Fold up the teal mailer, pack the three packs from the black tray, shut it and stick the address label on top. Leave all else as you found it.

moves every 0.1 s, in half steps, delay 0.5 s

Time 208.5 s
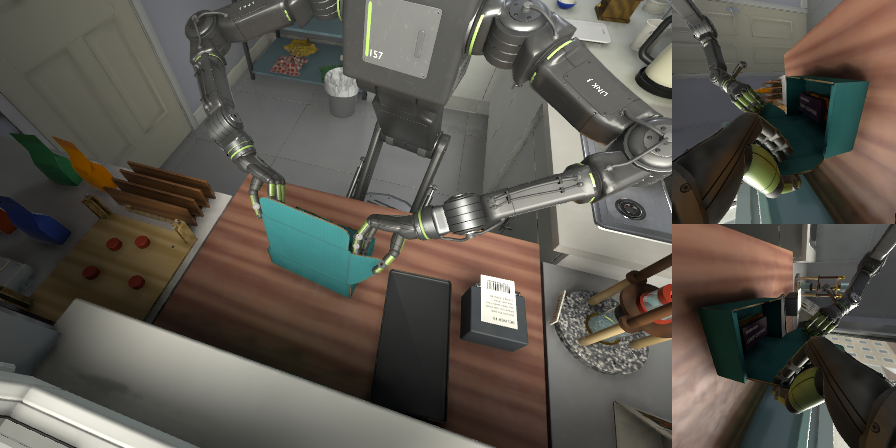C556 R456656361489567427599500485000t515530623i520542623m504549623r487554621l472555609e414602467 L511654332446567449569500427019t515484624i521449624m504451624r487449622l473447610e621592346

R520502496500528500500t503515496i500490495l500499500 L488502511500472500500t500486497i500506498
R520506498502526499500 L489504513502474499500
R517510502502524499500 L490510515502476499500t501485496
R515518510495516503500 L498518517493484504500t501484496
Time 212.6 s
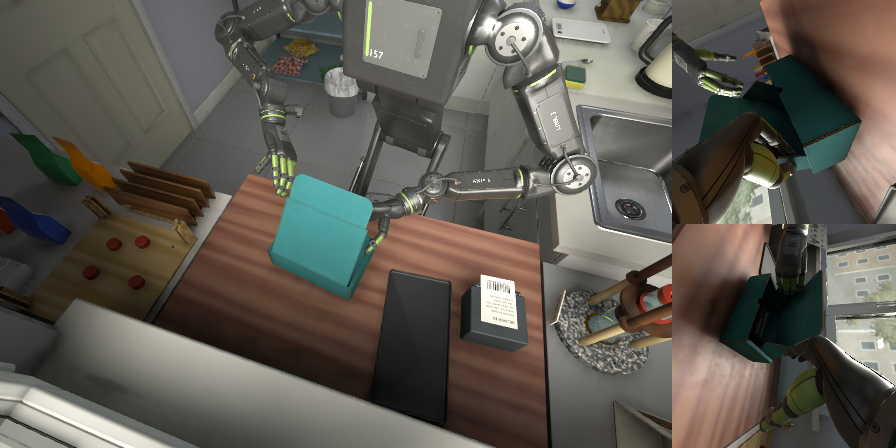C556 R453653386457578454566492425096t515488623i521601626m505606626r487607622l472604602e421615490 L511668345460531414591500458000t516469624i522457623m504455624r488452620l473448609e626636375

R511464466510528476500
R526470465505530479500
R542476463500532484500
R553482464497534486500
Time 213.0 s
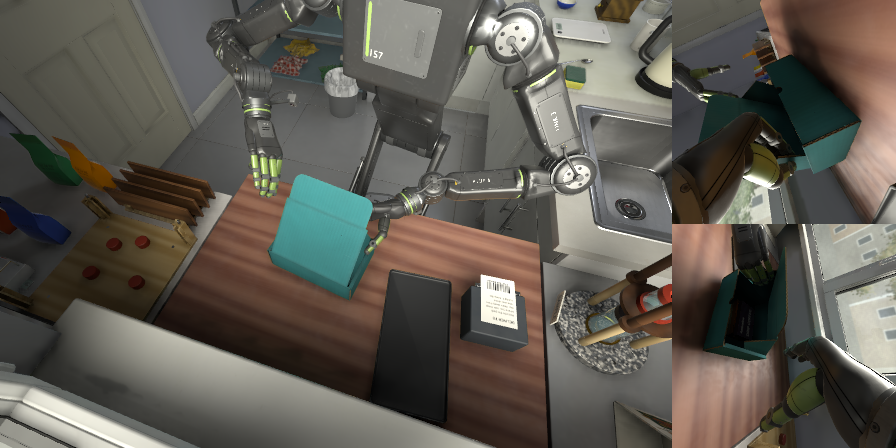C556 R450645380468590471552491415096t515488623i521601626m505606626r487607622l472604602e419616479 L511668345460531414591500458000t516469624i522457623m504455624r488452620l473448609e626636375

R559484463493536488500
R562484464492536490500
R562484464494534489500
R562486464493534488500
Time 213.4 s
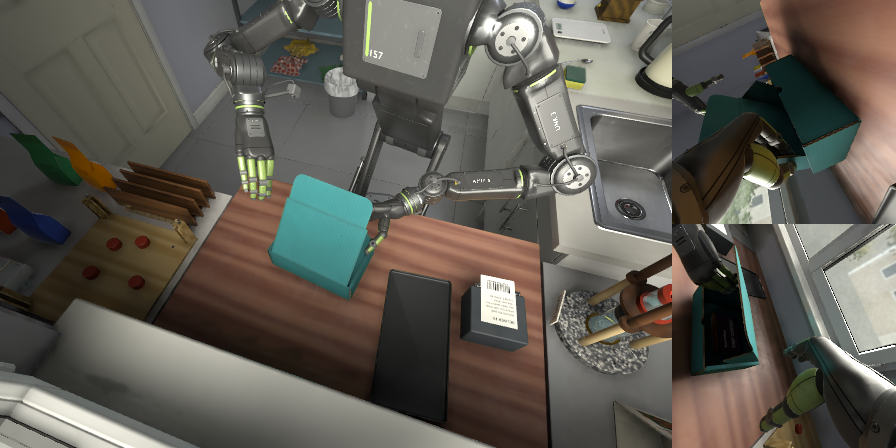C556 R454638373479596482530489405096t515488623i521601626m505606626r487607622l472604602e422621464 L511668345460531414591500458000t516469623i522457623m504456624r488452620l473448609e626636375

R562486464493534488500e556514419
R562486464494534489500
R562486464494536489500 Li497511494
R563492465494534489500e557492430
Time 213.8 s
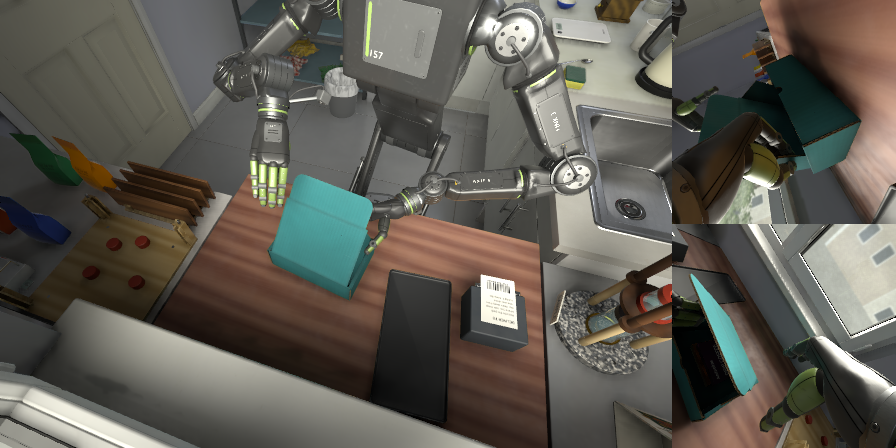C556 R467635365484597483503484401096t515488623i521601626m505606626r487607622l472604602e432628446 L511668345460531414591500458000t516469623i522457623m504455624r488452620l473448609e626636375

R563498465494530489500e549484439
R551510472496520493500e544494460 Li498510495
R540524481498510496500e535508481
R531532485
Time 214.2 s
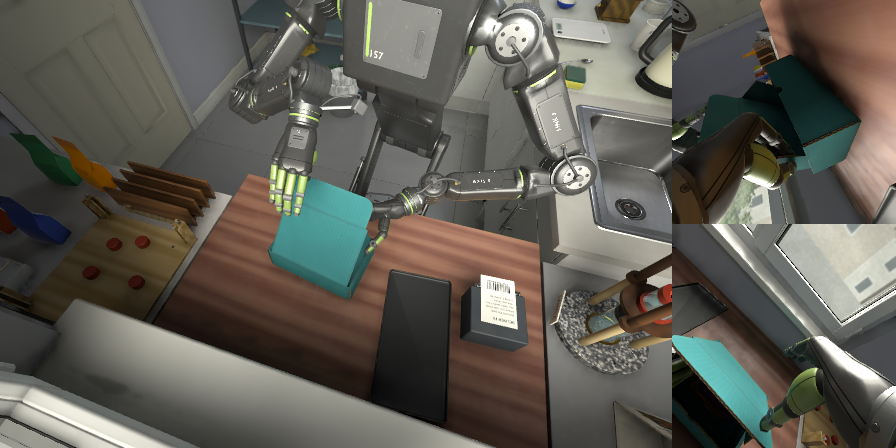C556 R481632356488598483476481405096t515488623i521601626m505606626r487607622l472604602e445631428 L511668345460531414591500458000t516469623i522457623m504455624r488452620l473448609e626636375

R525530488 L500502500
R515518494
hold
Rt501499500 Lt506485496i497511494
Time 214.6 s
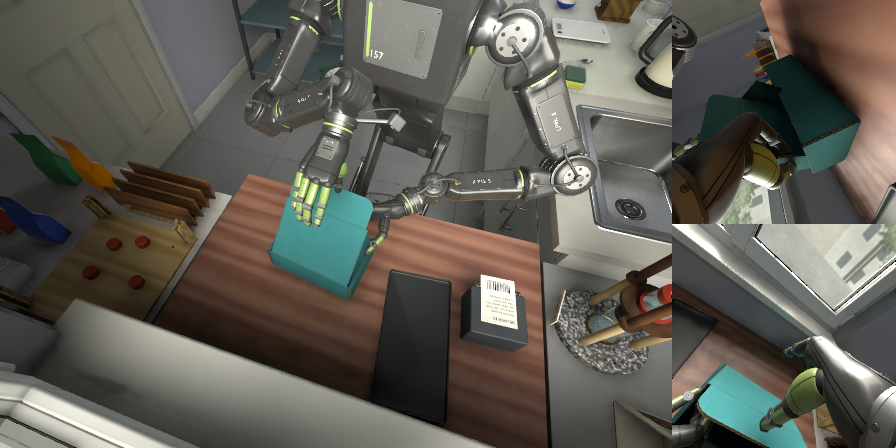C556 R494633349490598482457480412096t515488623i521601626m505606626r487607622l472604602e455629419 L511668345460531414591500458000t516469623i521456623m504455624r488452620l473448609e626636375

hold
Lt504488496i498509495m500503498
Lt502495499i499503499m500501500
Rt501498500 L501498502t500501499i501499500m500499500r500499500l500499500
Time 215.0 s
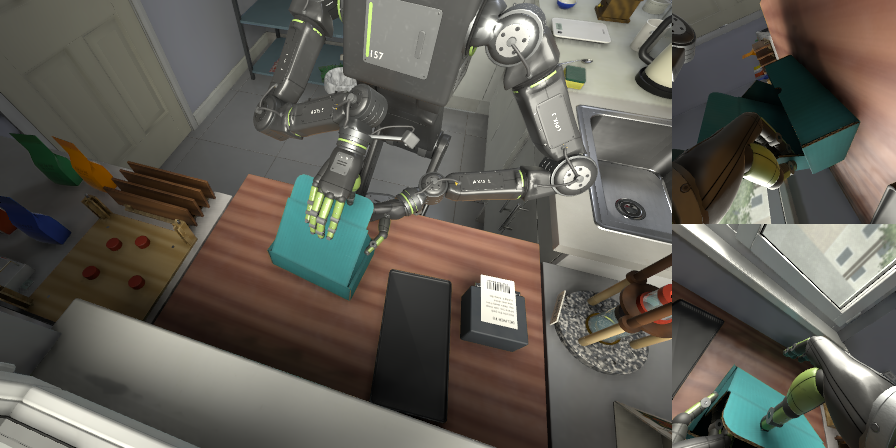C556 R498639347490598482456480412096t515489623i521601626m505606626r487607622l472604602e458631418 L511669345460532414591500458000t517469623i522457623m504455624r488452620l473448609e626636375

Lt500503500i502498501m500497500r500497500l500497500
Rt500498499 L500498504t500505500i502495501m500495500r500494500l500495500
L501498506t499514500i502475500m499473502r500482501l499486501
Rt500498500 L503498510t499524501i502466501m500467502r500472501l499473501
L510494526t499531501i500462501m501461500r500468502l499470500
L520492544t500524500i498465501m501464499r499462500l500470495
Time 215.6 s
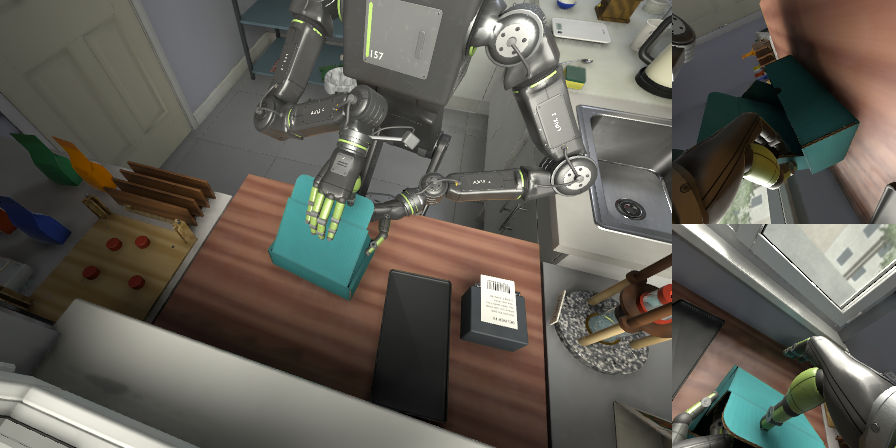C556 R498639347490598482456480412096t515489623i521601626m505606626r487607622l472604602e458631418 L511669345460532414591500458001t517471623i521455624m504454625r488451620l473447609e626636375

L529492557t499516498i498477500m500475499r500477500l500479494
L535490559503500501500i498488498m500487499r500486499l501486494e531488524
L553484530511494496500i499494498r500493499e541462505
L573480496520488491500l500497498e552434483
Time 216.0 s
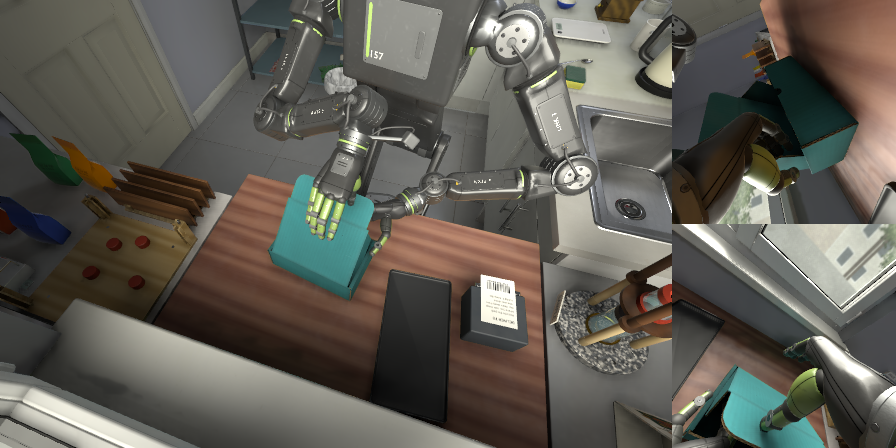C556 R498639347490598482456480412096t515487623i521601626m505606626r487607622l472604602e458631418 L512669346460532414591500458049t516490625i524427625m503425627r488428622l471425610e627636376

L580478474525486491500
L575478466526486490500t500501500
L554480466529484491500
Rt500501500 L530482467530482493500
